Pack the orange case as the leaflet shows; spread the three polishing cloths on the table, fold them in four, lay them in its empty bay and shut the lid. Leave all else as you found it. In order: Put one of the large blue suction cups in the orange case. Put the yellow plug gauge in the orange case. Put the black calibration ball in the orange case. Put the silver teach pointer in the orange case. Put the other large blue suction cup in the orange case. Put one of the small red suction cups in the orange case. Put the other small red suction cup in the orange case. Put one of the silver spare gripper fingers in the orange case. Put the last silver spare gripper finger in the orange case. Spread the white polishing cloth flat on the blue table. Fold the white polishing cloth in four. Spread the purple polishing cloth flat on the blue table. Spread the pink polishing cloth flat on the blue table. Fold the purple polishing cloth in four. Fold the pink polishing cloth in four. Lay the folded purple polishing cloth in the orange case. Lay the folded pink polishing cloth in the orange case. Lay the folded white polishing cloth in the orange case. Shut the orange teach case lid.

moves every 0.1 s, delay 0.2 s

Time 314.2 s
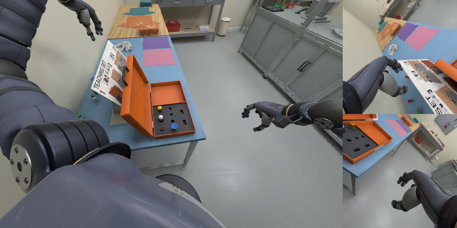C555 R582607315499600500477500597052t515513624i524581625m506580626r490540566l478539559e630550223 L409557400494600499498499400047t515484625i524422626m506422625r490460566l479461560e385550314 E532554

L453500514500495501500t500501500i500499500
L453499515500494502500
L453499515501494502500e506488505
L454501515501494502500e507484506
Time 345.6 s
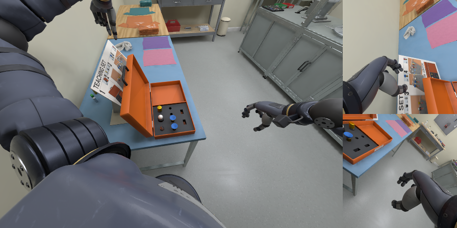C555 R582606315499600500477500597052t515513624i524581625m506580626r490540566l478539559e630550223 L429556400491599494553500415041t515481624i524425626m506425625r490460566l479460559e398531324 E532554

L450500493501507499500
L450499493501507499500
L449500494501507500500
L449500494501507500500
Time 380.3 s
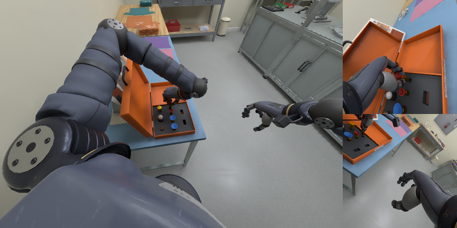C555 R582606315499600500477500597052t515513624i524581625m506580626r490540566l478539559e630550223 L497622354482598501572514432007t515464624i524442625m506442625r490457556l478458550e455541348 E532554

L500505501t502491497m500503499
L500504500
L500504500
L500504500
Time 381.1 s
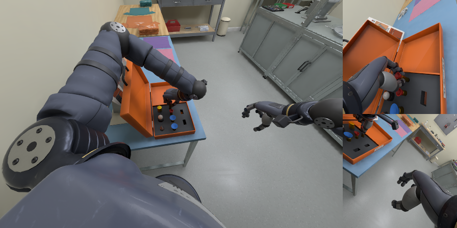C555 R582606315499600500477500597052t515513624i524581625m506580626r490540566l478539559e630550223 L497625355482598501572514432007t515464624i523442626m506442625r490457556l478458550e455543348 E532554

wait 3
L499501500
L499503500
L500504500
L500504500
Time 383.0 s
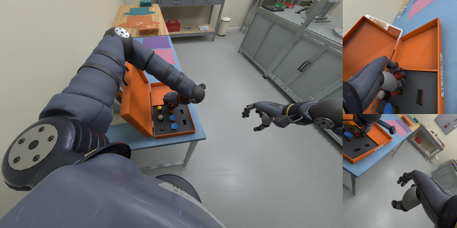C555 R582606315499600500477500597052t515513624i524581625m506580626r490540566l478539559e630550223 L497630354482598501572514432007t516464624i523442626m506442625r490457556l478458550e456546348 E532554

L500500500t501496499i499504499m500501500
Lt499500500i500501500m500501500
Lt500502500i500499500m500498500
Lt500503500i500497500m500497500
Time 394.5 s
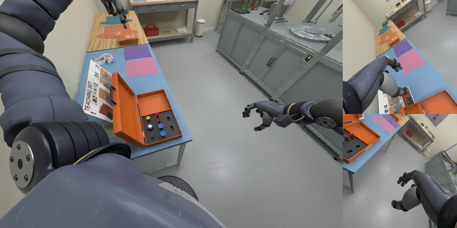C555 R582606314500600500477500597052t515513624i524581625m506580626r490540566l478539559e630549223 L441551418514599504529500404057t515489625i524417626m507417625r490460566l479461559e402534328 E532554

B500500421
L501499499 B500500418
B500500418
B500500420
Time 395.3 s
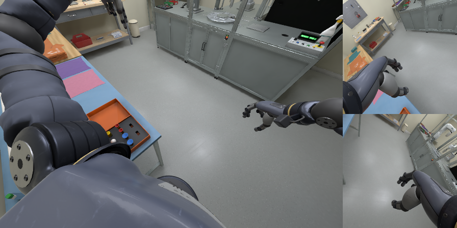C555 R582606314499600500477500597052t515513624i524581625m506580626r490540566l478539559e630550222 L442551418514599504528500404057t515489625i524417626m507417625r490460566l479461559e402534329 E532554

L498500500 B500500448
B500500457
L498500500 B500500466
B500500477
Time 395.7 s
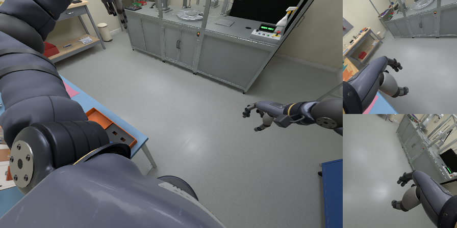C555 R582606314499600500477500597052t515513624i524581625m506580626r490540566l478539559e630550222 L441551418513599504528500404057t515489625i524417626m507417625r490460566l479461559e402534329 E532554

R498500501 L498500499 B500500488
L497500499500499500500 B503500497
B513500500
B528500501
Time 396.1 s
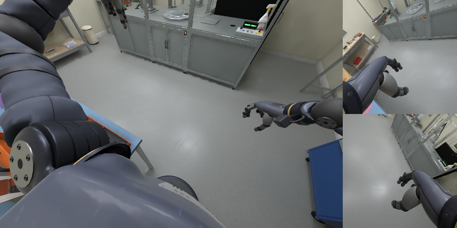C555 R582606314499600500477499597052t515513624i524581625m506580626r490540566l478539559e630550223 L441551418513599504528500404057t515489625i524417626m507417625r490460566l479461559e402534329 E532554

B542500501
B552500500
B558500500
B561500500
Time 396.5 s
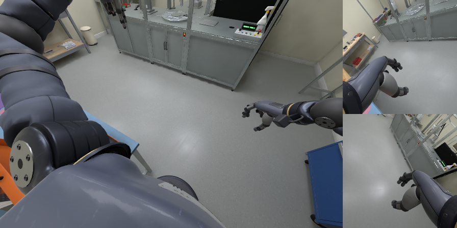C554 R582605315500600501477499597052t515513624i524581625m506580626r490540566l478539559e631550224 L441550418514599505529500404057t515489625i524417626m507417625r490460566l479461559e403534330 E532554

B560500501
B554500500
B544500500
B532500500
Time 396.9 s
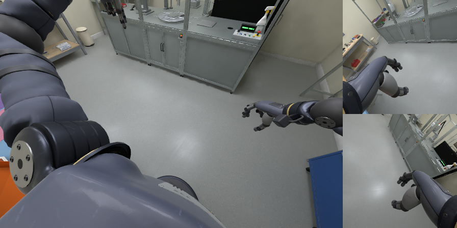C555 R582606315499600500477500597052t515513624i524581625m506580626r490540566l478539559e630550223 L441551418513599504529500404057t515489625i524417626m507417625r490460566l479461559e402534328 E532554

B518500500
B506500502
B500500507
B499500514
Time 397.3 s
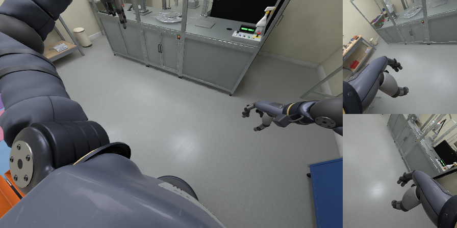C555 R581606314499600500477500597052t515513624i524581625m506580626r490540566l478539559e629549221 L441551418513599504529500404057t515489625i524417626m507417625r490460566l479461559e401534327 E532554

B500500522
R500501503 B500500529
L499501502 B500500536
B500500543
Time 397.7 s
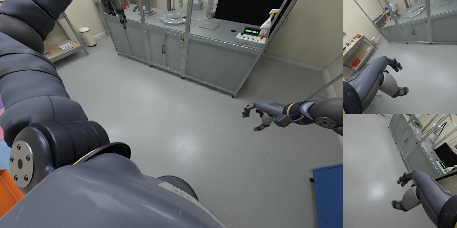C554 R582606315499600500477499597052t515513624i524581625m506580626r490540566l478539559e630550223 L441550418513599504529500404057t515489625i524417626m507417625r490460566l479461559e402534329 E532554

L497499498 B500500550
R499499499 B500500556
B500500561
L500500500 B500500566
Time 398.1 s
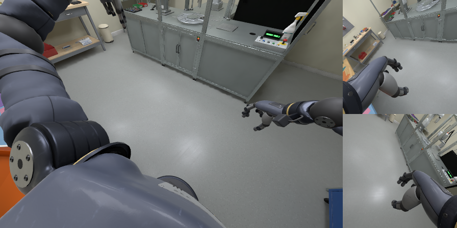C555 R581606315499600500477500597052t515513624i524581625m506580626r490540566l478539559e630550223 L440551418513599504529500404057t515489625i524417626m507417625r490460566l479461559e402534328 E532554

B500500571
R499499500 L498499499 B500500575
B500500578
B500500581
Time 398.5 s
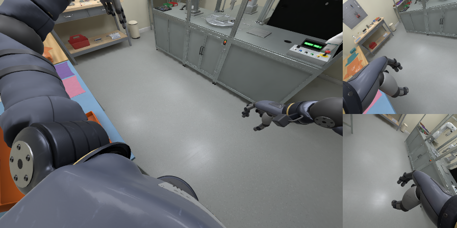C555 R581606315499600500477500597052t515513624i524581625m506580626r490540566l478539559e630550223 L440551418513599504529500404057t515489625i524417626m507417625r490460566l479461559e402534328 E532554

B500500583
B500500585
B500500586
B500500586
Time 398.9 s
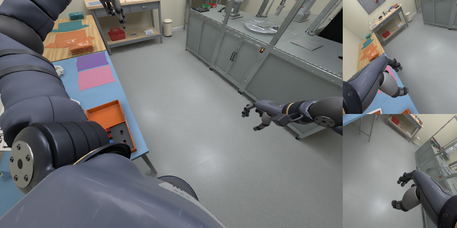C555 R581606315499600500477500597052t515513624i524581625m506580626r490540566l478539559e630549223 L440551418513599504529500404057t515489625i524417626m507417625r490460566l479461559e402534328 E532554

B500500586
L500500499 B500500585
B500500583
B500500580
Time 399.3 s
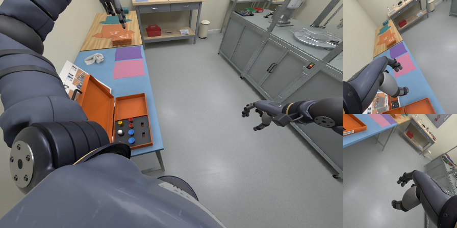C555 R581605315499600500477500597052t515513624i524581625m506580626r490540566l478539559e630549223 L440551418514599504529500404057t515489625i524417626m507417625r490460566l479461559e402534328 E532554

B500500577
B500500573
B500500569
B500500564
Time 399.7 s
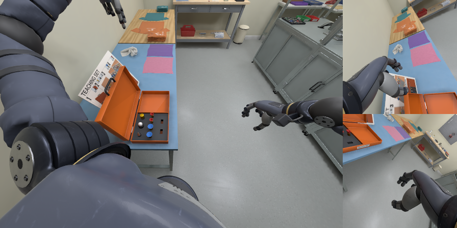C555 R581605315499600500477500597052t515513624i524581625m506580626r490540566l478539559e630549223 L440551418514599504529500404057t515489625i524417626m507417625r490460566l479461559e402535328 E532554

L501499500 B500500558
B500500552
R501500499 B500500546
L501500499 B500500540
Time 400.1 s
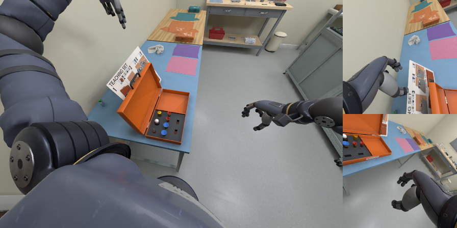C555 R581605315500600500477500597052t515513624i524581625m506580626r490540566l478539559e630549223 L440551418514599504529500404057t515489625i524417626m507417625r490460566l479461559e402534328 E532554

L502500499 B500500533
B500500526
B500500518
R501500499 L501499500 B500500511
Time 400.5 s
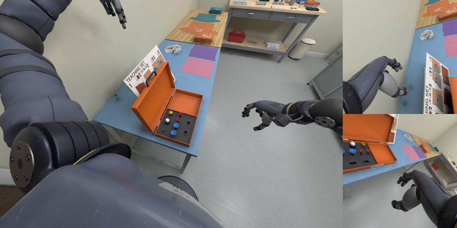C555 R581605315500600500477500597052t515513624i524581625m506580626r490540566l478539559e630550223 L440551418514599504529500404057t515489625i524417626m507417625r490460566l479461559e402534328 E532554

L502499500
R501500499
L501500500
hold
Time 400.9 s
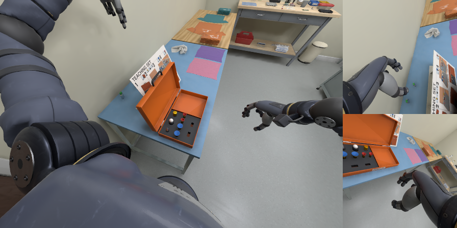C555 R582605315500600500477500597052t515513624i524581625m506580626r490540566l478539559e630550223 L441551418514599504529500404057t515489625i524417626m507417625r490460566l479461559e402534328 E532554

R500500500
hold
hold
L499506501
L498513503
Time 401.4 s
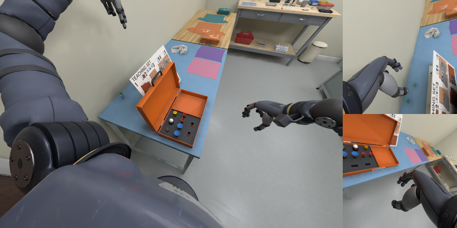C555 R582606315499600500477500597052t515513624i524581625m506580626r490540566l478539559e630550223 L441551418513599504529500404057t515489625i524417626m507417625r490460566l479461559e402534328 E532554

L496523505500500499500
L494532507
L493541509501501498500
L492546510
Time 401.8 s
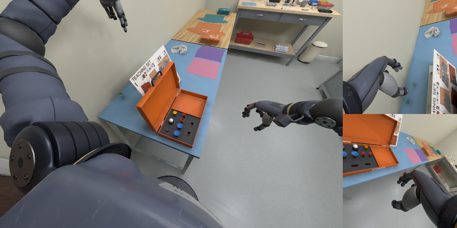C555 R582606315499600500477500597052t515513624i524581625m506580626r490540566l478539559e630550223 L440556419514599504529500404057t515489625i524417626m507417625r490460566l479461559e401537328 E532554

L492549509
L492549509500500499500
L492549508e496509497
L491549507501500499500
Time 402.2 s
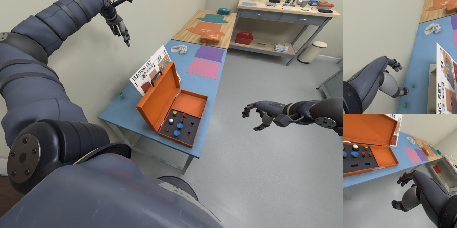C555 R582605315499600500477500597052t515513624i524581625m506580626r490540566l478539559e630550223 L437575423515599505528500404057t515489625i524417626m507417625r490460566l479461559e398543327 E532554

L491549507
L491550506
L492550506
L492550507
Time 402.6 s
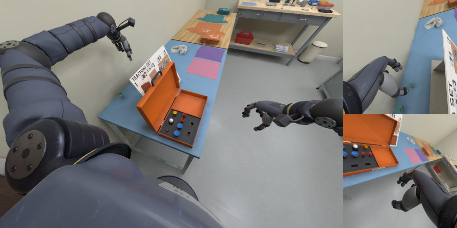C555 R582605315499600500477500597052t515513624i524581625m506580626r490540566l478539559e630550223 L433596426517598505528500404057t515489625i524417626m507417625r490460566l479461559e397548327 E532554

L492549507
L492548506e512508508
L492543505e512507510
L494536505
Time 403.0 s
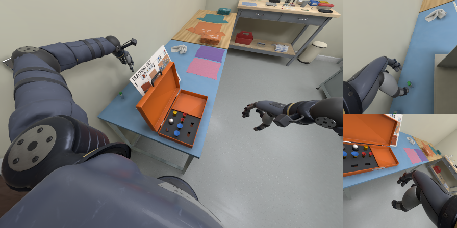C555 R582605315499600500477500597052t515513624i524581625m506580626r490540566l478539559e630550223 L430618429517598505528500404057t515489625i524417626m507417625r490460566l479461559e400552330 E532554

L495528503500500499500
L497519502
L498509501
hold
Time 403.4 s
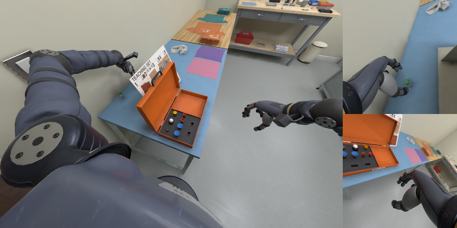C555 R582606315499600500477500597052t515513624i524581625m506580626r490540566l478539559e630550223 L427634431517598505528500404057t515489625i524417626m507417625r490460566l479461559e405556333 E532554

hold
hold
L500500500
hold
hold
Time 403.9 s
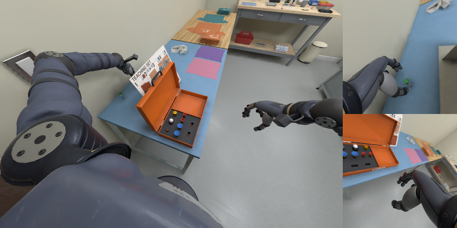C555 R582606315499600500477500597052t515513624i524581625m506580626r490540566l478539559e630550223 L426636431518598505528500404057t515489625i524417626m507417625r490460566l479461559e405557334 E532554

hold
L500509500t500499500i500501500m500502500
L500518500t500498500i500503500m500503500
L500523500t500495499i500501499
L500523500t500499500i500502500
L499524500
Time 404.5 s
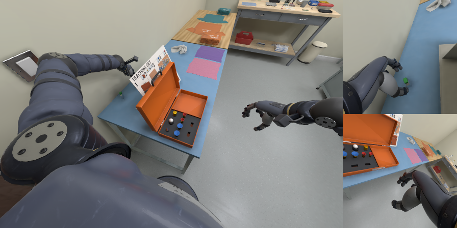C555 R582605315499600500477500597052t515513624i524581625m506580626r490540566l478539559e630550223 L426640432518598505528500404055t515488625i524418626m507418625r490460566l479461559e407559335 E532554

L500523500i500501500
L500518500501500501500
L500512500
L499506500
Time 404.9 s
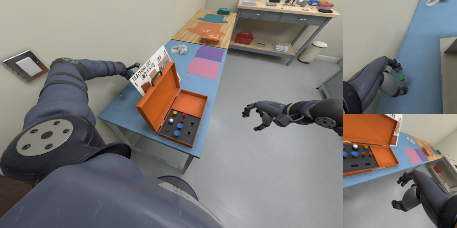C555 R582605315499600500477500597052t515513624i524581625m506580626r490540566l478539559e630550223 L426650432518598505528500404052t515487625i524420626m507420625r490460566l479461559e411564337 E532554

hold
hold
hold
hold
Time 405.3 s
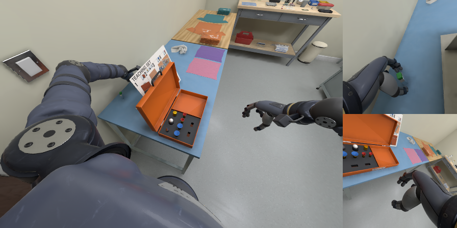C555 R582605315499600500477500597052t515513624i524581625m506580626r490540566l478539559e630550223 L426653432517598505528501404052t515487625i524420625m507420625r490460566l479461559e412566337 E532554

Lt500492500i500508500m500509500
Lt500488500i500512500m500512500
Lt500488500i500511500m500511500
Lt500496499i500502499m500502499
Lt501492498i500504499m500504499r500499498l500500498
Lt501487497i499507499m499507498r500500497l501500497
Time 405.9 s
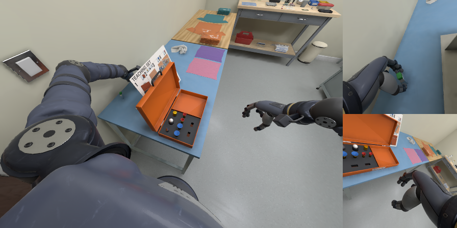C555 R582606315499600500477500597052t515513624i524581625m506580626r490540566l478539559e630550223 L426653432517598505528501404031t515477625i524431626m507430626r490460566l479461559e412566337 E532554

Lt501486497i499508499m499508498r500500497
Lr500500497l501499497
Lt501487497i499507498m500507498r500500497
Lt501488497m500506498l500499498
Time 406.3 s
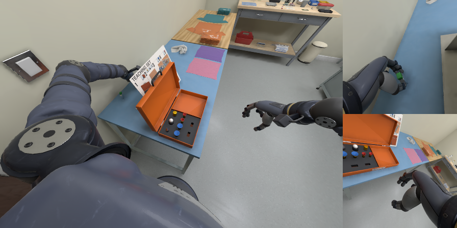C555 R582606315499600500477500597052t515513624i524581625m506580626r490540566l478539559e630550223 L426653432517598505528501404025t515473624i524433625m506433625r490460563l479461557e412566337 E532554

Lt501489498i499506499m500505499r500500497l500500498
Lt501490498l500500498
Lt500491498i500505499m500504499r500499497l500499498
Lt500493498i500504499m500503499l500499498
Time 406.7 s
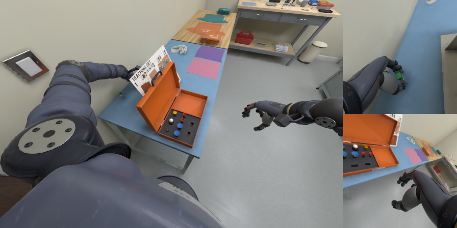C555 R582606315499600500477500597052t515513624i524581625m506580626r490540566l478539559e630550223 L426653432517598505528501404025t515473624i524433625m506433625r490460560l479460554e412566337 E532554

Lt500495499i500503499m500502499r500498499
Lt501492498i499504499m500504499l500500501
Lt501486496i499506498m500506498l500500501
Li499507498l500499500
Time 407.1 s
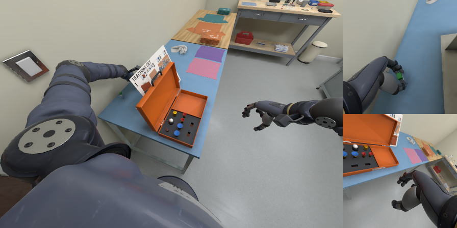C555 R582606315499600500477500597052t515513624i524581625m506580626r490540566l478539559e630550223 L426653432517598506528501404026t515474624i524433625m506433625r490459557l478459552e412566337 E532554

Lm500507498r499499499l500499499
Lt501491498i499506499m500505499
hold
hold
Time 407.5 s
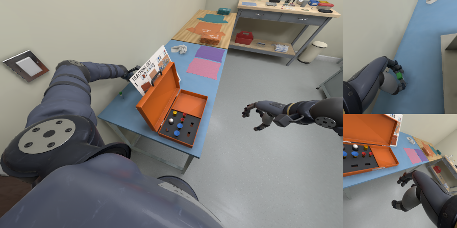C555 R582606315499600500477500597052t515513624i524581625m506580626r490540566l478539559e630550223 L426653432517598505528501404025t515473624i524433625m506433625r490458557l478458552e412566337 E532554

hold
L500494499
L500486499
L500475500e491485497
L501466499e488482496
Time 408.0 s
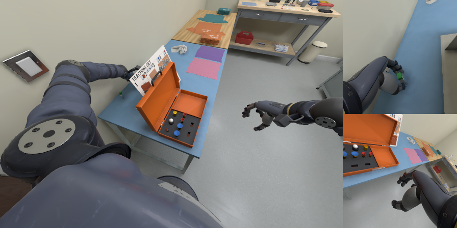C555 R582606315499600500477500597052t515513624i524581625m506580626r490540566l478539559e630550223 L426653431517598505528500404025t515473624i524433625m506434625r490457556l478458552e412565337 E532554

L503457498e484480492
L504451496e481480489
L506448495t502490498i499508498
L507449494t503488498
